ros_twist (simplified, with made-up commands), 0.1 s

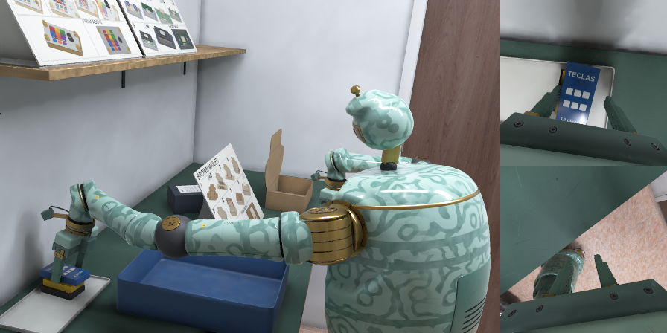R 420 -265 907, 1 1 -100, 16 -99 0, 40. L 674 503 866, 17 16 -97, 43 -90 -7, 79. Base. Camera -406 1004 1499, 66 -70 -27, -71 -70 8

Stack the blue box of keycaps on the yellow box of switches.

right_twist: {linear: {x: 0.000, y: 0.000, z: 0.000}, angular: {x: 0.00, y: 0.00, z: 0.00}}
right_gripper: {position: 0.040}
left_twist: {linear: {x: 0.000, y: 0.000, z: 0.011}, angular: {x: 0.00, y: 0.00, z: 0.00}}
left_gripper: {position: 0.078}
cmd_vel: {linear: {x: 0.000, y: 0.000}, angular: {z: 0.00}}
